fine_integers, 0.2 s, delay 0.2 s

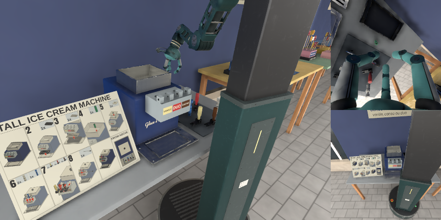R 548 -30 925, 19 -8 -98, 32 -94 14, 36, tips 0 -26 153, 23 13 152, -23 13 153. Base. Camera -542 578 1312, 78 -42 -47, -45 -89 5
54811,-3048,92462,29742,5030,2706,3592,0,-2641,15280,2272,1312,15229,-2264,1307,15279,0,0,0

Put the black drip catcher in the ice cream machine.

54794,-3046,88065,29742,5030,2701,3598,0,-2610,15303,2299,1270,15294,-2298,1269,15293,-7,0,-3
